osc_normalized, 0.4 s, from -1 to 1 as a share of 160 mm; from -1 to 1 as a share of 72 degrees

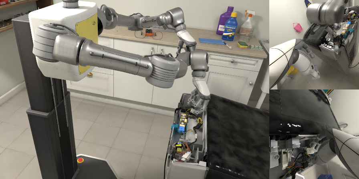R 619 70 77, -34 -7 -94, 65 -74 -18, 35, tips 14 25 134, 25 76 135, 7 76 135, -11 44 72. L 539 329 218, 0 0 -100, -86 51 0, 16, tips 16 -28 122, 17 -73 124, 7 -47 80, -11 -44 71. Base. Camera 522 -879 700, -18 84 -51, 97 23 5

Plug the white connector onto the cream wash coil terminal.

[0.019, 0.017, 0.017, 0.043, -0.011, 0.200, 0.34, 0.000, 0.000, 0.000, 0.000, 0.000, 0.000, 0.000, 0.000, 0.000, 0.000, 0.000, 0.000, 0.000, 0.000, 0.000, 0.000, 0.000, 0.000, 0.69, 0.000, 0.000, 0.000, 0.000, 0.000, 0.000, 0.000, 0.000, 0.000, 0.000, 0.000, 0.000, 0.000, 0.000, 0.000]
